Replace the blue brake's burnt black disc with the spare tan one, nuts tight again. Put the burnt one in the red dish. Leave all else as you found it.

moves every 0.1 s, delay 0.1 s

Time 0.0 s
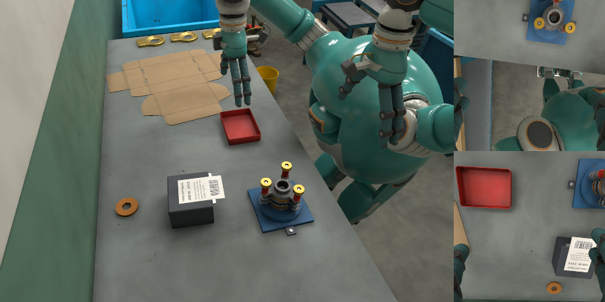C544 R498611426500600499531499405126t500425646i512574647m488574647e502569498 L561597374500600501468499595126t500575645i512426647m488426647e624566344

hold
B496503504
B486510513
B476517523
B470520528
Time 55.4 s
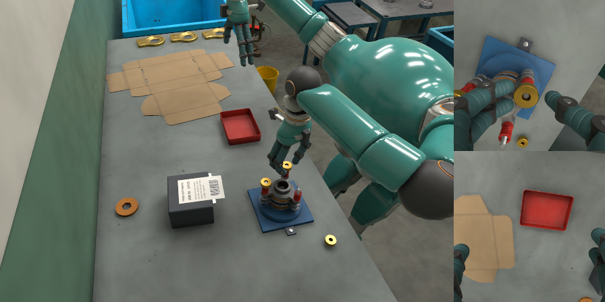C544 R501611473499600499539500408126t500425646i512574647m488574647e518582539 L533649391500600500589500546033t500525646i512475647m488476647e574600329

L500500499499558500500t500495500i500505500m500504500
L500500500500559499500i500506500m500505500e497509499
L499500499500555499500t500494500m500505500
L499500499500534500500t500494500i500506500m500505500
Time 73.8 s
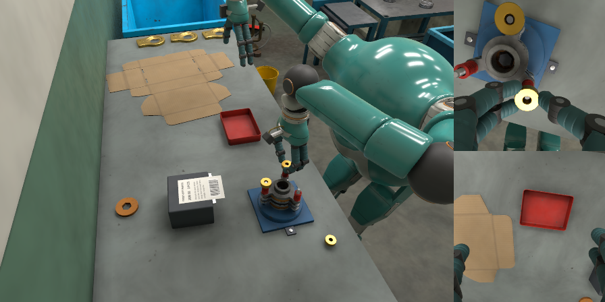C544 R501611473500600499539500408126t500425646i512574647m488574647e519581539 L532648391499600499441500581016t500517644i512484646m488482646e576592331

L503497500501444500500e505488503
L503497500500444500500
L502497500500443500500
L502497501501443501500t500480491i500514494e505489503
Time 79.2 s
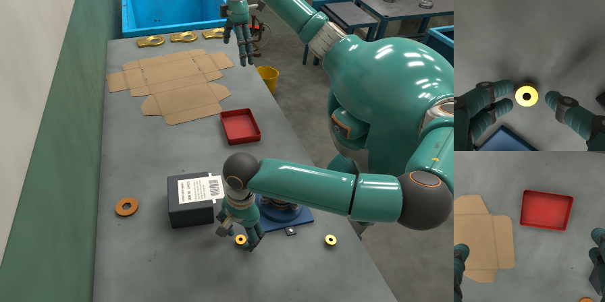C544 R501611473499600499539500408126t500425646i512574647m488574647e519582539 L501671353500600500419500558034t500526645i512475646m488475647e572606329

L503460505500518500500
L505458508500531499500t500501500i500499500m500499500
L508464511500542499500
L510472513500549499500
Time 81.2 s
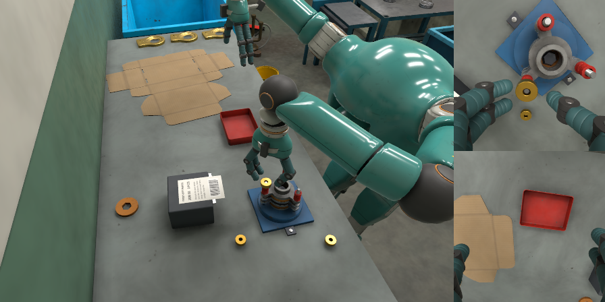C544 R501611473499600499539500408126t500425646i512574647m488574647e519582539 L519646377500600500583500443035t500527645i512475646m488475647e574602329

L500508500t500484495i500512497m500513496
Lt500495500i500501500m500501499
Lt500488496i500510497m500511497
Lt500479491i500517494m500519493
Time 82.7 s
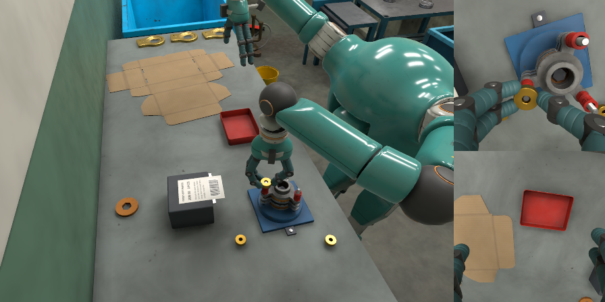C544 R501611473499600499539500408126t500425646i512574647m488574647e519582539 L519649377500600500600500497015t500515644i512483646m488482646e574602328

L500500500500476500500i500527487
hold
hold
hold
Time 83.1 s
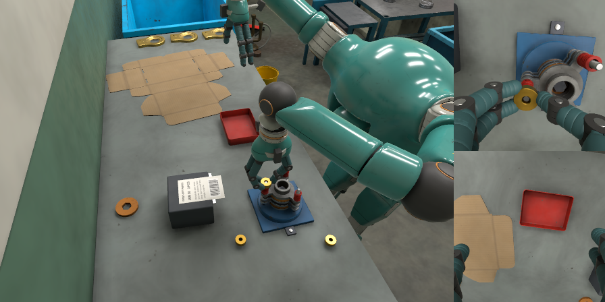C544 R501611473499600499539500408126t500425646i512574647m488574647e519581539 L519649377500600500597500525015t500515644i512484645m488482646e575600329

L500500499500475500500
L500500499500451500500
L500500499500443500500e501490503
L500500499500442500500
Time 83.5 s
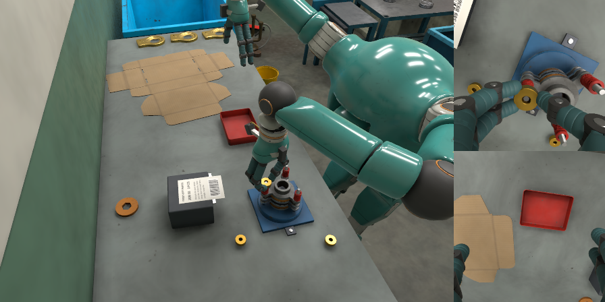C544 R501611473499600499539500408126t500425646i512574647m488574647e519581539 L518650378500600500575500566015t500515644i512484645m488482646e575599329

L501500499501442500500
L501500499501442500500
L501500499500441500500e503490502
L501500499500441500500
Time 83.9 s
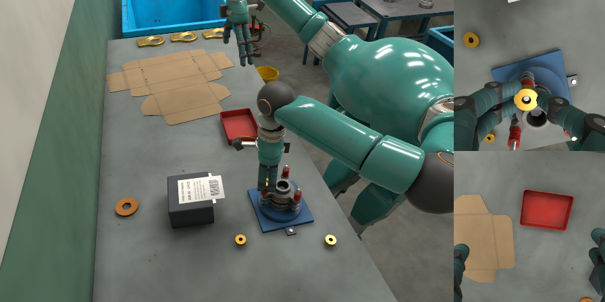C544 R501611473500600499539500408126t500425646i512574647m488574647e519581539 L518649378500600500498500600015t500515644i512484645m488482646e575596330

L502500499501442500500
L502500499501442500500
L502500499500442500500e503491502
L502500500500442500500
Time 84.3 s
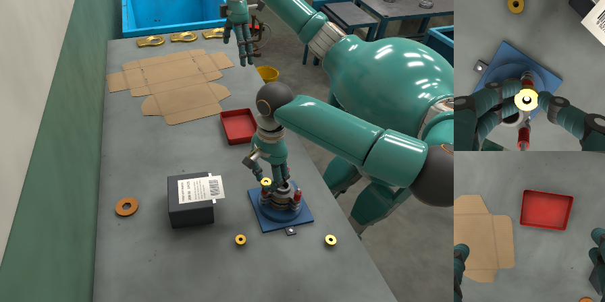C544 R501611473500600499539500408126t500425646i512574647m488574647e519582539 L517649377500600500422500563015t500516644i512484645m488483646e576593331

L503500500501442500500
L503500500501442500500e504490502
L503500500500442500500
L502500501500442500500i500524488m500528486
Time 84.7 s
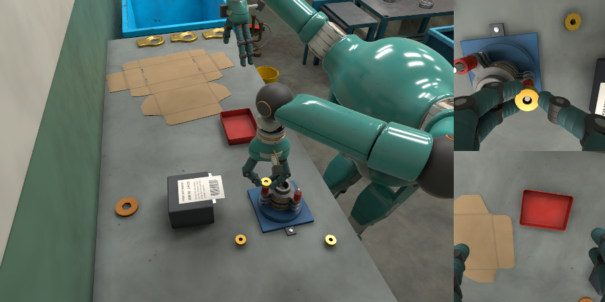C544 R501611473499600499539500408126t500425646i512574647m488574647e519581539 L517649377500600500402500480015t500516644i512485645m488483646e577589332

L502500501500442501500
L502500501500442501500e504489504
L502500501500442500500
L502499501500442500500t500475487i500518492m500522491
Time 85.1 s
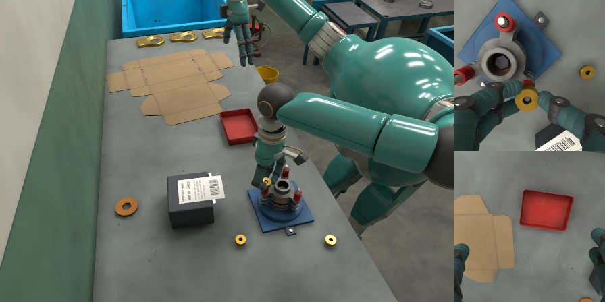C544 R501611473500600499539500408126t500425646i512574647m488574647e519582539 L518649376500600500452500412015t500516644i512485645m488483646e578585333

L502500501500442501500t500491497i500506498m500508498e503489505
L501500501500451501500t500501500i500499500m500499500
L500500500500492500500t500502500i500498500m500498500
L500500500500535499500t500503500i500497500m500497500
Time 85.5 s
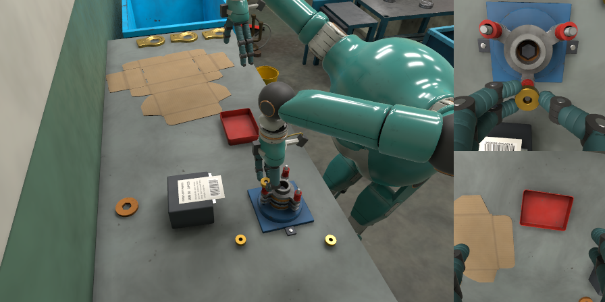C544 R501611473499600499539500408126t500425646i512574647m488574647e519582539 L518649377500600500522500402019t500518645i512484646m488482646e579581335

L499500500500555499500t500503500i500496500m500496500
L499500500500559500500t500505500i500494500m500495500e497508497
L499500500500559500500t500505501i500495501
L499500501499559500500i500496501
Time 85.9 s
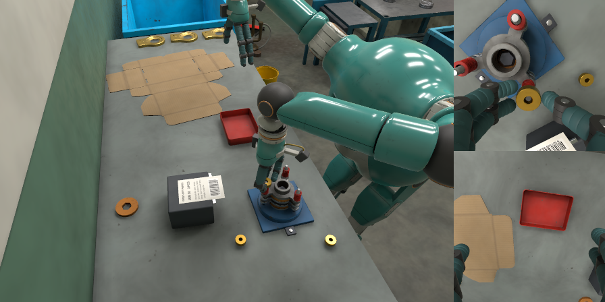C544 R501611473499600499539500408126t500425646i512574647m488574647e519582539 L518649377500600500445500417028t500523645i512479646m488477646e578585333

L499500501499559500500
L500500501500559499500e497507498
L500500501500559499500i500499500
L500500501500559500500
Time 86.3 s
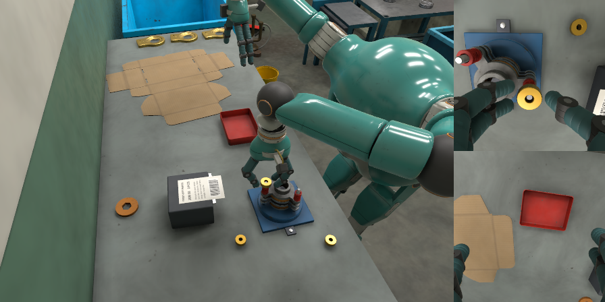C544 R501611473499600499539500408126t500425646i512574647m488574647e519581539 L518649377500600500400500491032t500526646i512476646m488476646e577588332

L500501501500559500500
L500500501499559499500e499506498
L501500501499559499500
L501499501500559500500
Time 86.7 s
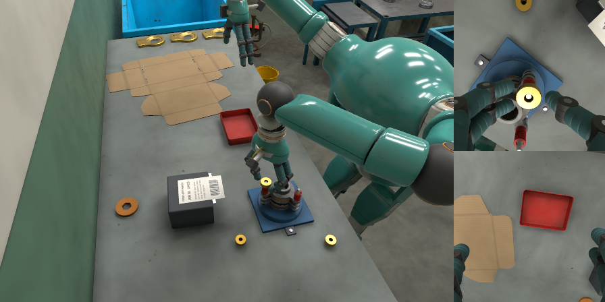C544 R501611473500600499539500408126t500425646i512574647m488574647e519581539 L518649377500600500431500572033t500526646i512476646m488475646e576592331

L501500500500559500500e499506498
L501501500500558499500
L501500500500559499500
L501500500500559500500
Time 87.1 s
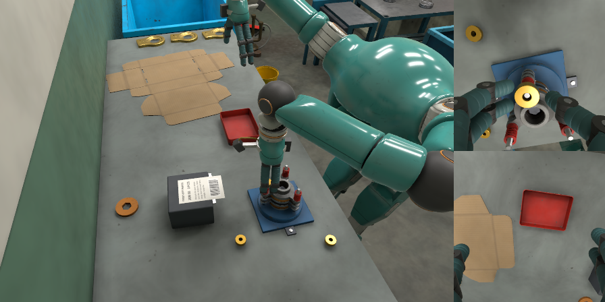C544 R501611473499600499539500408126t500425646i512574647m488574647e519581539 L519649378500600500513500599033t500526646i512476646m488475646e575595330

L501500500500559500500e499507498
L501500499499559499500
L500500499499559499500
L500501499500559500500t500495500i500504500m500504500e500506498
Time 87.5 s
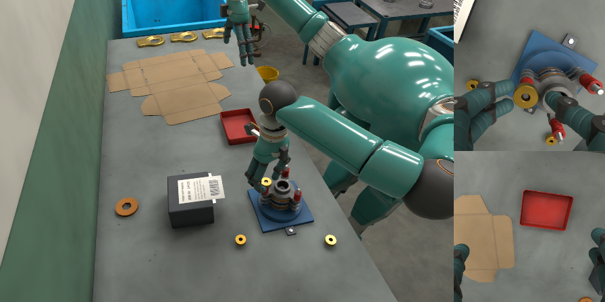C544 R501611473499600499539500408126t500425646i512574647m488574647e519581539 L519649377500600500586500551033t500526646i512476646m488475646e575599329

L500500499500559500500i500505500m500505500
L500499499500555499500t500495500
L500500500500534499500t500495500i500505500m500505500
L500501500500512500500t500495500i500505500m500499500
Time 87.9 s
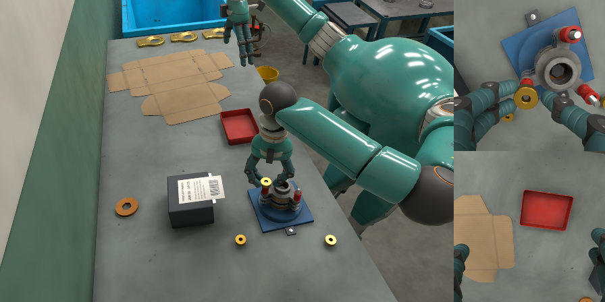C544 R501611473499600499539500408126t500425646i512574647m488574647e519582539 L519649377500600500596500472024t500521646i512480647m488479647e574602328

Lt500499500i500501500m500501500
Lt500490496i500507497m500508497
Lt500477488i500518492m500519492
Lt500467480i500527487m500528488
L500499500500487500500t500472484i500524490m500524490
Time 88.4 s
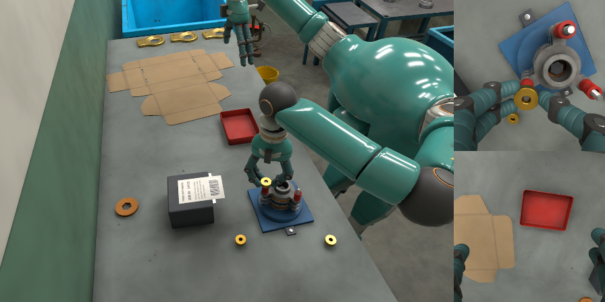C544 R501611473499600499539500408126t500425646i512574647m488574647e519582539 L519649377500600500595500468017t500516645i512482646m488481646e574603328

L500499501500463500500t500474486i500522491m500522491e501492502
L500499501500446500500t500476488i500520492m500521492
L500499501500442501500t500477489m500520493
L500499501500441501500t500478489i500519492m500519493
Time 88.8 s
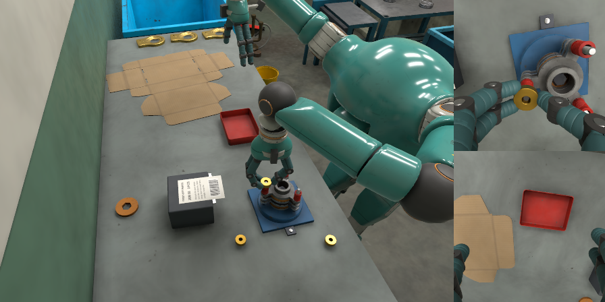C544 R501611473500600499539500408126t500425646i512574647m488574647e519582539 L519649377500600500599500515016t500515644i512483646m488482646e574600329

L500499500500441500500t500479490i500518493e502490502
L500499500500441500500m500518493
L500499500500441500500
L500499500501441501500t500480490i500517493
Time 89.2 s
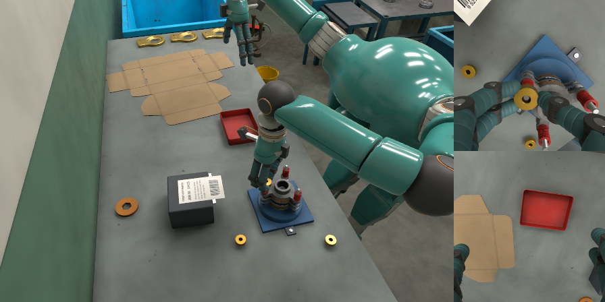C544 R501611473499600499539500408126t500425646i512574647m488574647e519581539 L518649378500600500550500587016t500516644i512483646m488482646e575597330

L501499499500441501500e503490502
L501499499500441500500
L501499499501441500500
L501499499501441501500m500516494e503491502
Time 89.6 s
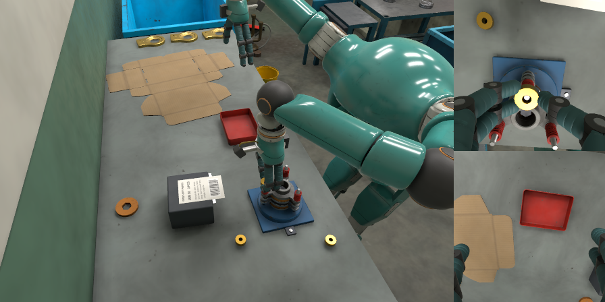C544 R501611473500600499539500408126t500425646i512574647m488574647e519581539 L518649378500600500464500593016t500516644i512483646m488482646e575594330

L502499500500441500500
L502499500500441500500
L502499500500441500500e503490503
L502499500500441501500
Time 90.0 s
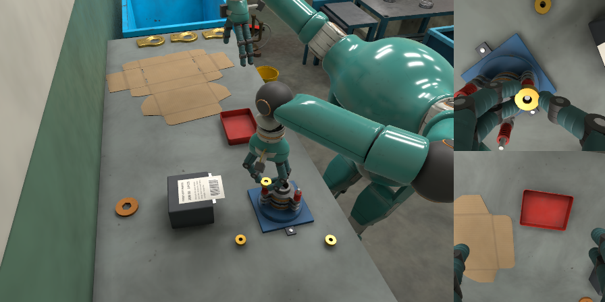C544 R501611473500600499539500408126t500425646i512574647m488574647e519582539 L517649377500600500405500530016t500517644i512484646m488483646e576591331

L502499500500441501500
L502499500501441500500
L502499500501441500500i500515494e503489504
L502499500500441501500
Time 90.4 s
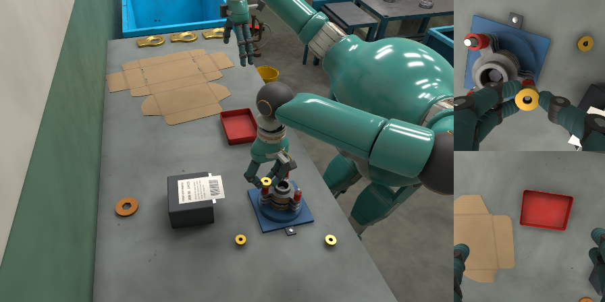C544 R501611473499600499539500408126t500425646i512574647m488574647e519582539 L518649377500600500417500444016t500517644i512484646m488483646e577587332

L502499501500441501500
L502499501500441500500t500489496i500508497m500508497
L502499501500441500500t500499500i500501500m500501500e503488506
L501499501500468500500t500502500i500498500m500499500
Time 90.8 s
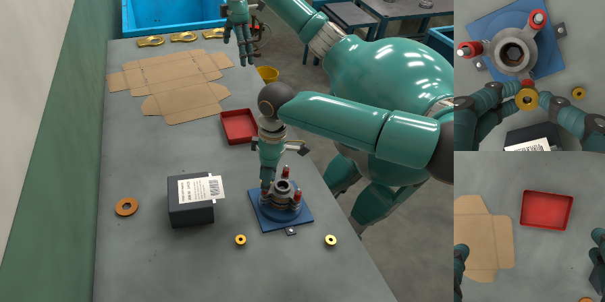C544 R501611473499600499539500408126t500425646i512574647m488574647e519582539 L518649376500600500492500400016t500517644i512484646m488483646e579583334

L501500500500515500500t500503500i500497500m500497500
L500500500500548500500t500503500i500496500m500496500
L499500500500558499500t500504500i500495500m500495500
L498500500500559499500t500505500i500495500e497508497
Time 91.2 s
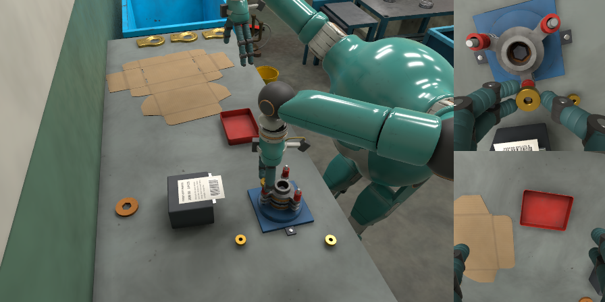C544 R501611473499600499539500408126t500425646i512574647m488574647e519582539 L518649377500600500486500401023t500521645i512481646m488480646e579583334

L499500500500559500500
L499500501500559500500
L500501501499559499500i500499500
L500500501499559499500e498506498
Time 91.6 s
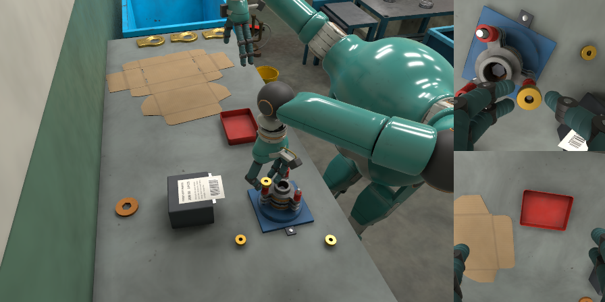C544 R501611473499600499539500408126t500425646i512574647m488574647e519582539 L518649377500600500414500450032t500525645i512476646m488476646e578587332

L500500501500559500500i500499500
L500500501500559500500
L500500501500559499500i500499500
L500500501500559499500e497507499
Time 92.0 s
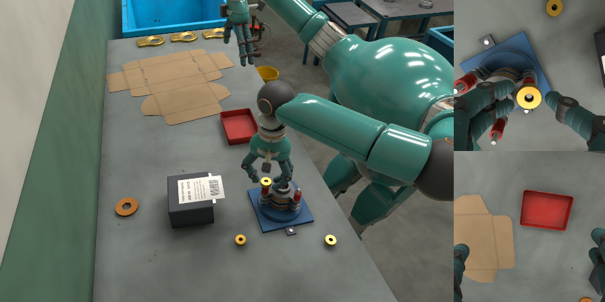C544 R501611473499600499539500408126t500425646i512574647m488574647e519581539 L518649377500600500407500536033t500526645i512476646m488476646e576591331

L501500501500559500500
L501499501500559500500
L501500500500559499500e499506498
L501501500499559499500
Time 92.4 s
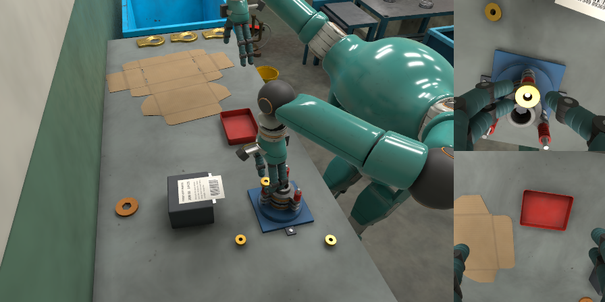C544 R501611473499600499539500408126t500425646i512574647m488574647e519582539 L518649378500600500470500595033t500526645i512475646m488476646e575595330

L501500500500559500500
L501500500500559500500
L501500499500559499500e499505499
L500500499500559499500
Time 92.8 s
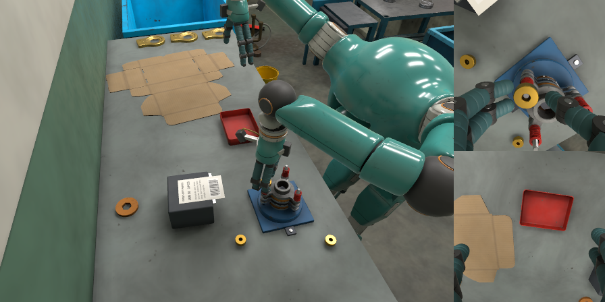C544 R501611473499600499539500408126t500425646i512574647m488574647e519581539 L519649377500600500556500583033t500526645i512475646m488476646e575598329

L500500499500559500500
L500500499500559500500t500492500i500507500m500504500
L500500499499559499500t500490500i500510500e499505499
L500500499499545500500t500496500m500504500
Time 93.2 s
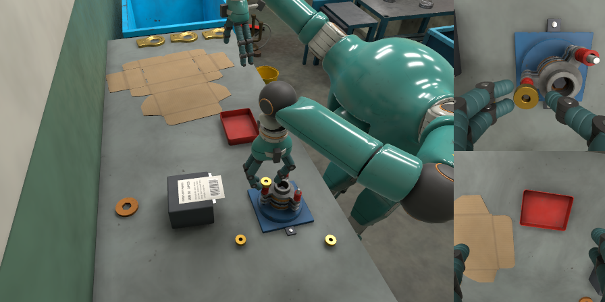C544 R501611473499600499539500408126t500425646i512574647m488574647e519582539 L519649377500600500600500508031t500525645i512476646m488476646e574601328

L500500500500522500500t500496500i500504500m500504500
Lt500501500i500497500m500504500
Li500497500m500501500
Lt500492497i500507498m500505498
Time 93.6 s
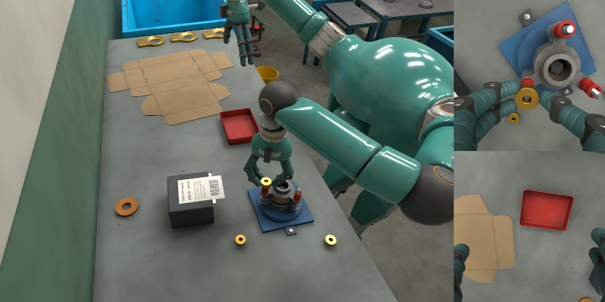C544 R501611473499600499539500408126t500425646i512574647m488574647e519582539 L519649377500600500594500467021t500519645i512481647m488480646e574602328

Lt500485494i500514496m500511496
L500500500500496500500t500490496i500510497m500507497
L500500501500475500500t500489496i500510497m500509497
L501500501500453500500t500487495i500511497m500511497
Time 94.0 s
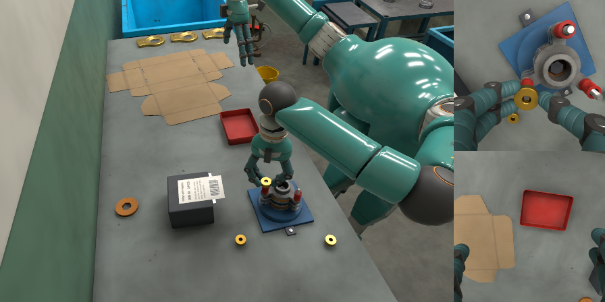C544 R501611473499600499539500408126t500425646i512574647m488574647e519582539 L519649377500600500595500469017t500517645i512483646m488481646e574602328

L500499501500443501500t500486494i500512496m500512496e501492502
L500499501500441501500t500485494i500513496m500513496
L500500500500441501500t500487494i500512496m500512496
L500500500501441500500t500485494i500513496e503491501
